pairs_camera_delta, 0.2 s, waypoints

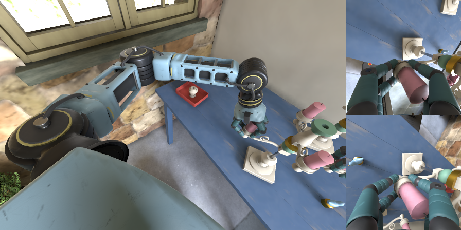R 502 154 403, -33 40 86, -82 -57 -4, 16, tips 19 -16 130, 19 17 130, -19 17 130, -19 -16 130. L 269 54 477, 33 69 64, 81 13 -57, 18, tips 19 16 130, 19 -18 131, -19 -17 130, -19 14 130. Base. Camera 1421, 0 -59 -81

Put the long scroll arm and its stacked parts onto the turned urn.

R: position x=+2 y=+22 z=+29 rotation rx=-0.4 ry=+0.9 rz=-0.5 grip=-15 thumb thumb_x=-1 thumb_y=+29 thumb_z=-17 index index_x=+0 index_y=-41 index_z=-28 middle middle_x=+0 middle_y=-40 middle_z=-28 ring ring_x=+0 ring_y=+40 ring_z=-29 | L: position x=-1 y=+21 z=+29 rotation rx=+0.5 ry=-0.8 rz=+0.3 grip=-15 thumb thumb_x=-2 thumb_y=-27 thumb_z=-14 index index_x=+2 index_y=+42 index_z=-29 middle middle_x=+2 middle_y=+41 middle_z=-31 ring ring_x=+2 ring_y=-39 ring_z=-27 | base forward=+0 left=+0 turn_left=+0.0
